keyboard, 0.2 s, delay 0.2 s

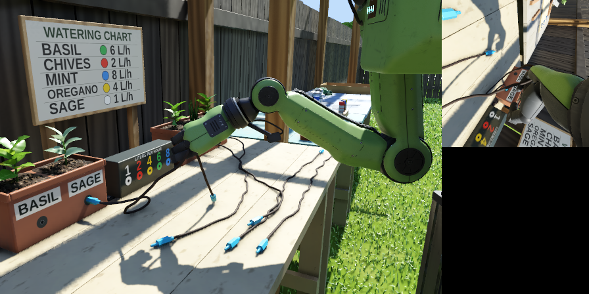R -82 213 720, -59 52 62, -64 18 -75, 17, tips 17 24 106, 17 70 108, 6 43 75, -10 40 66. Base. Camera 370, 0 26 96, 100 0 0

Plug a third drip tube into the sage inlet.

> d4 r22 w9 i1 j8 z39 thumb 1 -7 5 index 1 3 3 middle 0 1 -1
